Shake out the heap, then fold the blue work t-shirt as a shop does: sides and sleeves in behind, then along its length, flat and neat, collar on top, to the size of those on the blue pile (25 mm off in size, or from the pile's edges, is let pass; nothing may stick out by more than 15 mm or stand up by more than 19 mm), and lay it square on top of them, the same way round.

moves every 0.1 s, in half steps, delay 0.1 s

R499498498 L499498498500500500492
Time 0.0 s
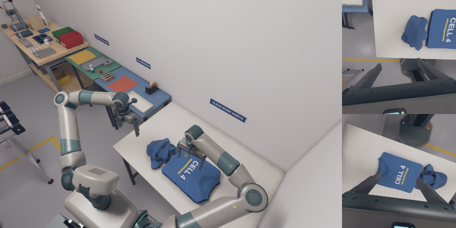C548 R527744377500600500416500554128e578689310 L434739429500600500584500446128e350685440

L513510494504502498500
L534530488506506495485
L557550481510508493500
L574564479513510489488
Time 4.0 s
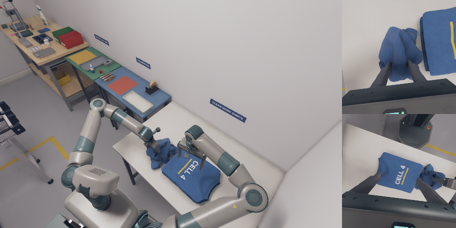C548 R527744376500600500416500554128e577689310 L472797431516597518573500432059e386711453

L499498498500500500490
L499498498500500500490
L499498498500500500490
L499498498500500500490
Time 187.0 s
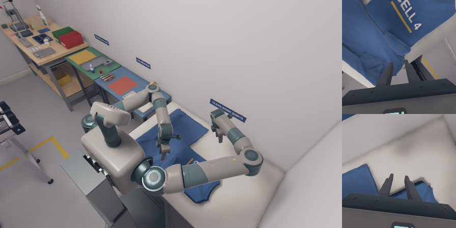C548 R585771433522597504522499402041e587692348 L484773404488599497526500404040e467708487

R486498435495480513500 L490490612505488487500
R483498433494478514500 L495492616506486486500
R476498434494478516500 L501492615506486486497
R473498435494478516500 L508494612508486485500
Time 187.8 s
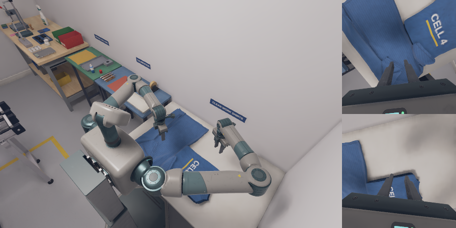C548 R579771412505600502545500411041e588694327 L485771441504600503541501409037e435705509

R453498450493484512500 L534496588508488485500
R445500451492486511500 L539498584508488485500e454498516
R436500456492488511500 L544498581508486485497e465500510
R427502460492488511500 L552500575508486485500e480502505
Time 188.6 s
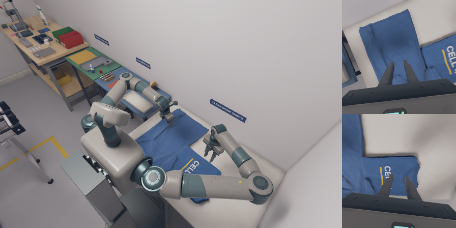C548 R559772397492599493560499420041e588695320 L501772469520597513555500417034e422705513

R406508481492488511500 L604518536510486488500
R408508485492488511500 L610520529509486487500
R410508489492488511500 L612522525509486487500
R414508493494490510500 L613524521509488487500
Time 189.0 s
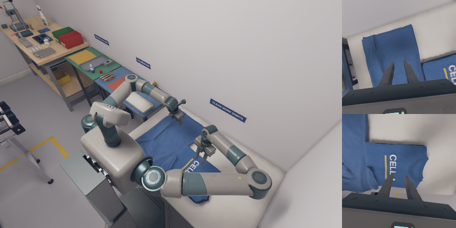C548 R543773393487598487566499425041e589695326 L519774476524595520562501422034e433707510

R418508496495492509500 L610526520509488487500
R422510500496494506500 L605528518509488487500
R424512504 L597532517509490487500
R423516507 L590538516508494489500
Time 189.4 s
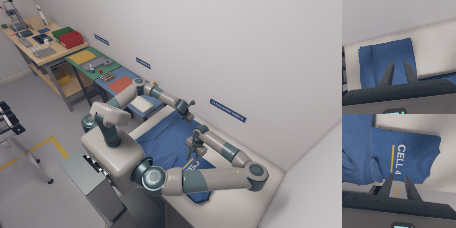C548 R530775392483597483570500428041e589697335 L539779480529592527568500427034e445711503

R423518511e492510575 L588544515505496493500
R423522515e491514578 L582554513505498496500
R424522517e489518579 L580558510505500496500
R430522516e486520576 L570562506
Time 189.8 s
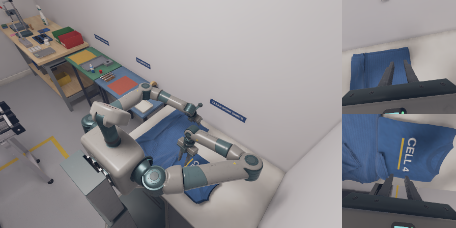C548 R517778394483597483570500429041e588698347 L555786484531590532570500429034e456715496

R439518516 L562556503504502494500
R449516514 L547548501
R459512511 L536538500
R473506509 L521522498501500497500
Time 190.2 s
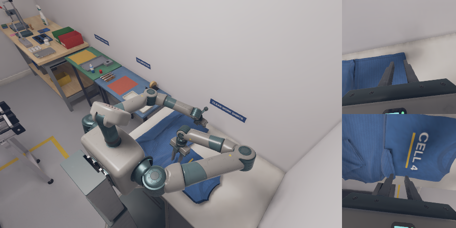C548 R506782397483597483570500429041e585701360 L566796485533588533570500429034e463722488

R487502504
hold
hold
hold
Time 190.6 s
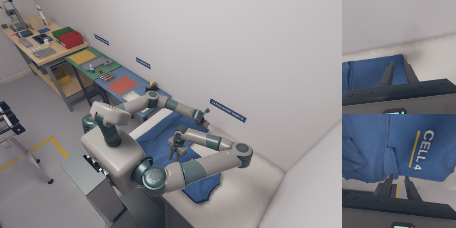C548 R503783398483597483570500429041e584703364 L569799485534588533570500429034e466724485

hold
hold
hold
R500498500 L497496499
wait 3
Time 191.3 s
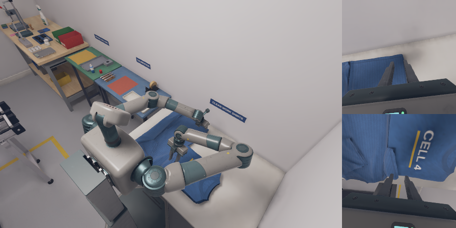C548 R503783398482597483570500429041e584703363 L569799485534588533570500429034e465724485

R491514504500494500500 L511508504
R485530510502490499497 L522518509
R480548514501484497500 L533532513
R481556516503480496500 L536538514
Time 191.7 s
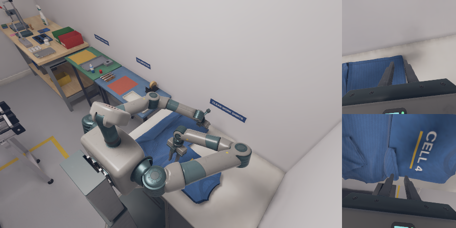C548 R502786399483597482573500432038e583704365 L572801486534588533570500429034e467724484

R485560514503478496500 L530544512
R487560511504478498500e483536533 L524546508
R490560507502482499500 L514546506
R493560504502488499497 L505548502
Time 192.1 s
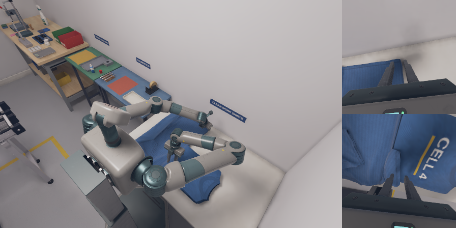C548 R500797401487597481581500441038e580712372 L577809488534588533570500429034e472729477

R496558500 L501548502
R497550499502498499500 L498542501
R497532499 L497528499
L497512499
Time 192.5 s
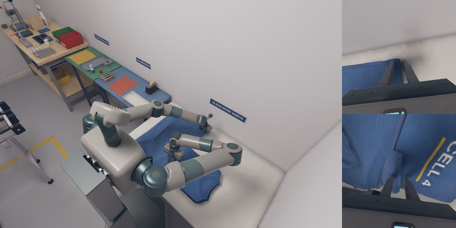C548 R500805401487598482583500445034e579718374 L578818488534588533570500429034e473733473

R499520498
hold
R499520498
hold
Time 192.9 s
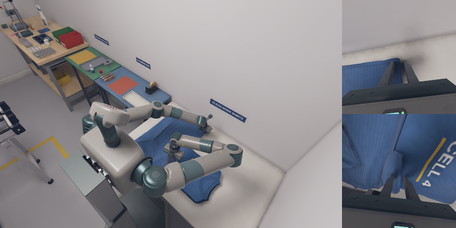C548 R500805401487598483583502445034e579718372 L578819488534588533570500429034e474735472

R499514498
R499506498 L498500501
R497502499496500497495 L496500502500500500493
R496502500 L495500503
R493502504498500496489 L493500504500500500495
R493502504 L492500506
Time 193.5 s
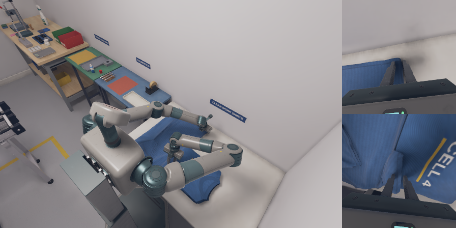C548 R499805402487598483584501445029e579718373 L578819488534588534570500429027e473735472

R493502504498500496490 L492500506500500500492
R491502504 L492500506
R492502502497500499497 L492500506499500498497
R490502503 L492500506
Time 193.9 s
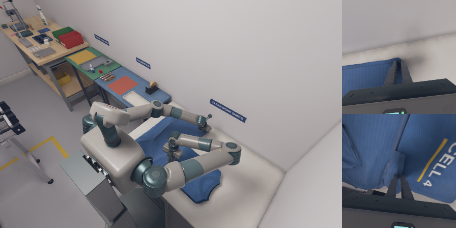C548 R498805402488598482584500445013e578718375 L577819489534588534570500429014e473734473

hold
R494502501500502500503
L495500503
R496504500500500500494 L495500503500500500494
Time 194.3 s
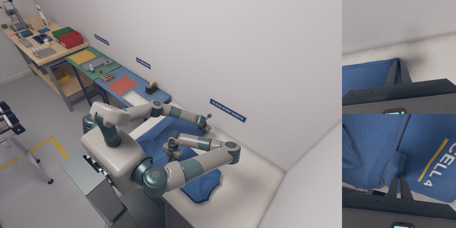C548 R498805403488598481584500445012e578719376 L577819490535588533570500428011e472734474

R496502500500500500494 L495500503500500500494
R494502501500500500494
R497502499500500500495
L497500499
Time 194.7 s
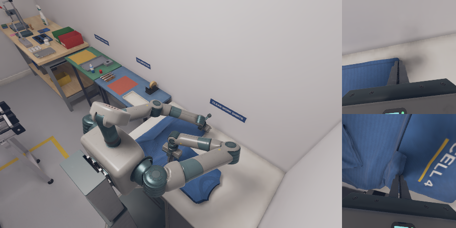C548 R498805403488598482584500445004e578719376 L576819490535588533570500428003e472734474

hold
hold
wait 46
R496490500500502500500 L495492503
R495474503500504500500 L492482506
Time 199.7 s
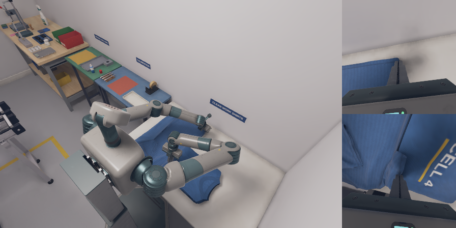C548 R497805403488598482584500445003e578719376 L576819490534588533570500428003e472734474

R492456506e500468509 L487472511
R489444510500506500500e499460512 L484462512
R486444512499506498500e499458516 L481460516
R482446513499506498500e497466517 L479462517
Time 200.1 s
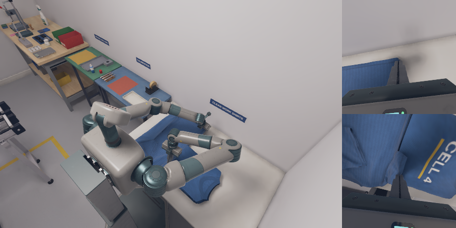C548 R497798404487598483582500443003e578715377 L575814492534588533570500428003e470732478

R479452517500506500500e493470521 L480466519e482492522
R478458519500506500500e490474525 L478470519497500499500e481494525
R474462524500508500500e485476529 L477474520
R468466527500508500500 L476474523497500499500
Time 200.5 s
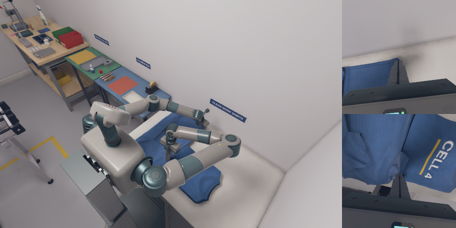C548 R493790407487598483580500440003e576709381 L572809495535588533570499428003e466730482

R463468534500508500500 L474476524497500499500
R458470536502508499500 L472476525495500498500
R455474540502508499500 L470478526
R454478543502508499500 L469480528495500498500
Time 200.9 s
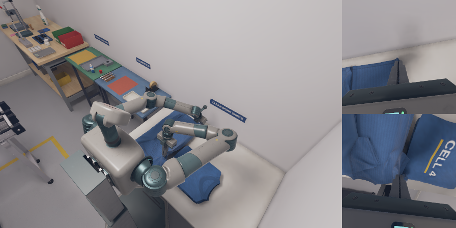C548 R487784413487598484577500436003e573705388 L568805499535588531570497428003e462727488

R458484541502506499500 L472484525
R463488534502506499500 L477488520
R475492521 L484492512
hold
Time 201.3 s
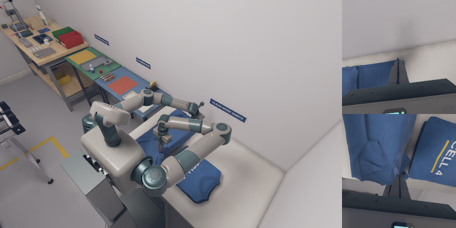C548 R481782420487598485574500433003e567704397 L563803503536589529570495428003e456726493

hold
hold
hold
hold
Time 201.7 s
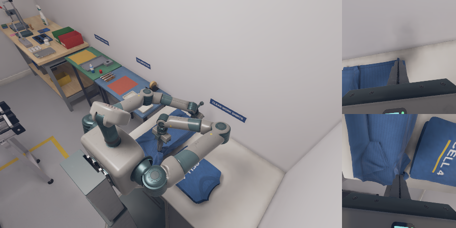C548 R480782420487598485574500433003e566704398 L563802504536589529570495428003e455725494

hold
R498500496
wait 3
R491500504499502498500 L495498503497500499500
R484500512498506496500 L492500506496500497500
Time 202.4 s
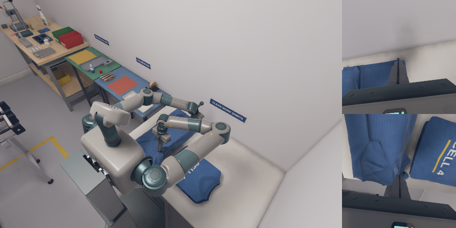C548 R480782420487598485574500433003e566704398 L563802504536589529570495429003e455725494

R471500523497510495500 L486500513493500495500
R464502531496514493500 L482500518492500493500
R459504534497516490500e455490553 L480500519490500494500
R459506535497518490500 L478500519490500494500
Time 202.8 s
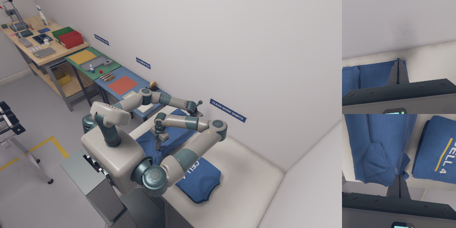C548 R476782423488598484571497429003e561704403 L561803506538589526570491429003e452726496

R459508535497518490500 L482502518490500494500
R459508535497518490500 L482502518489500492500
R461512535496516491500 L485504514489500492500
R462516532496516491500 L483506515491500491500
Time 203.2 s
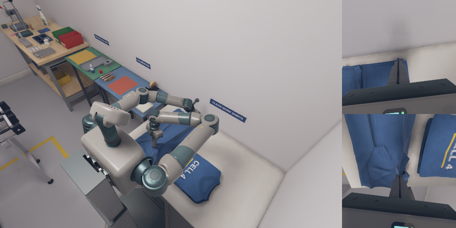C548 R469784430493598483563492422003e552703412 L558803509541589521569484429003e446728500

R464522531493514490500 L485508514491500491500
R464526531493514490500 L483510515491500491500
R467532532493512490500 L485510514491500491500
R468536531493512490500 L484512512492500493500
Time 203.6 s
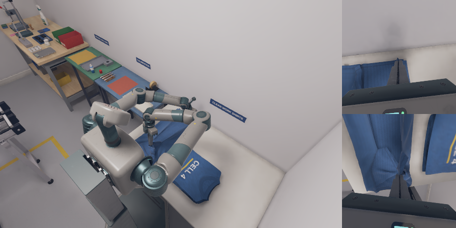C548 R463787435497598480555485418003e542704420 L555805512546587516568477431003e440730502

R470538530493512490500 L486514512492500493500
R473540527493512490500 L487514511489500492500
R475540526493512490500 L488514512491500491500
R478542524493510490500 L487514511491500491500
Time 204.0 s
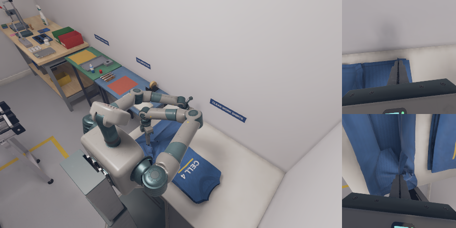C548 R457794441501597475548477415003e532709426 L553808515550586511567470432003e435733504

R480544523495510489500 L487518509491500491500
R479546521496508491500 L487518509491500491500
R483546520496508491500 L488520508491500491500
R484544517494508492500 L488522508492500493500
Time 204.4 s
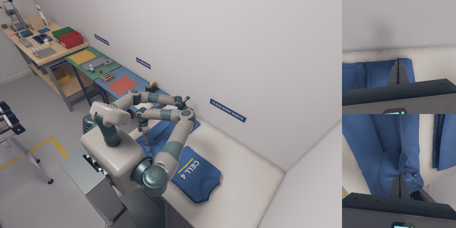C548 R454802446505595470541471414003e523714430 L551811517555583506565462434003e431737505

R488538512495506494500 L490518507495500494500
R491530509497506495500 L493514504496500495500
R495518504 L496508500
hold
